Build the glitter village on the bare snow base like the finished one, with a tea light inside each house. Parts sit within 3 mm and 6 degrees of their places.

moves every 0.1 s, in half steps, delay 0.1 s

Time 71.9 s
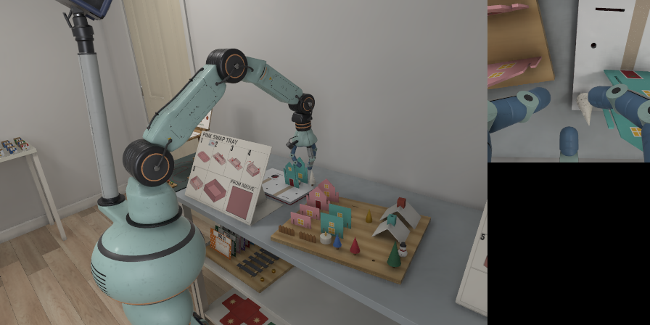C522 R553640570505600504477498597039t500473646i524514646m476514646e486532529

R535510404498492501500
R529508404499494503500
R526508403497494503500
R523508404496494501500
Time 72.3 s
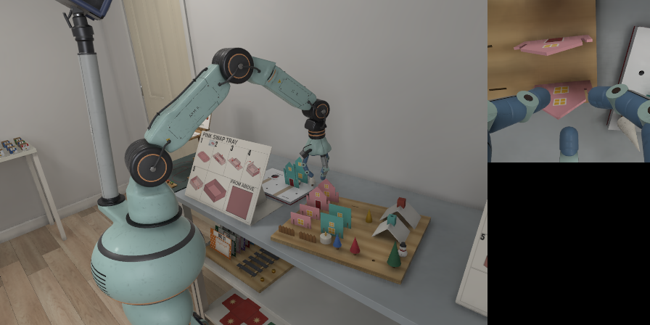C522 R560641549503600503471498596039t500473646i524514646m476514646e491532520

R519510401498494501500
R517508399498492501500
R518508401496492501500
R517510406496494501500
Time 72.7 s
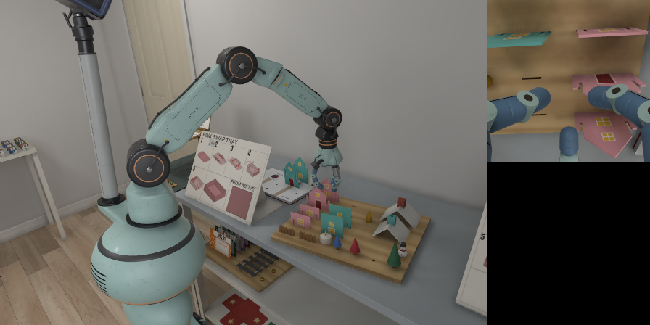C522 R564643527502600501466499594039t500473646i524514646m476514646e494531510

R516514410497494503500
R511518433
R507522458498498501500
R502516480
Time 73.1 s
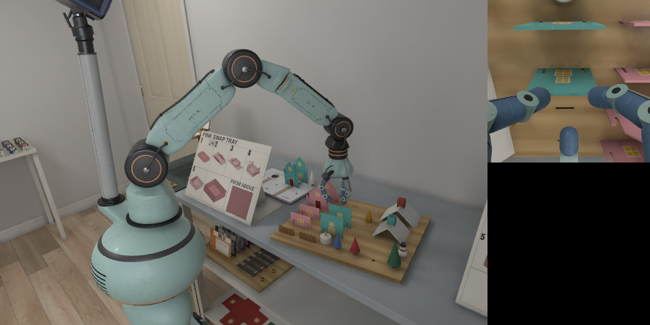C522 R567647510501600500463500593039t500473646i524514646m476514646e497532502

hold
hold
hold
hold
R501512502t500504500i496498500m504498500
